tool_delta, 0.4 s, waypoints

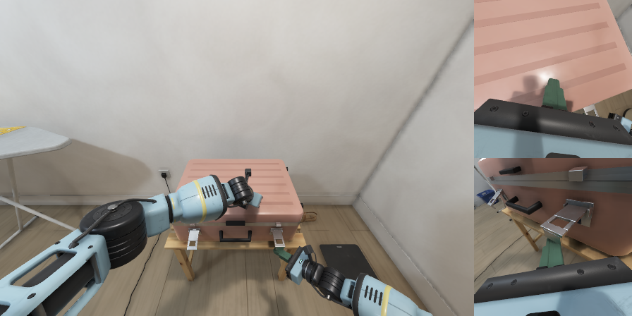R 166 696 310, -66 38 65, 70 0 71, 0. L 63 543 453, 27 82 51, 88 0 -48, 0. Base. Head 0 35. Camera 779, 0 58 81, 100 0 0

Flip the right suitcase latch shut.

R527498485492484504500 L496500506500499500500 B500500500 E499499
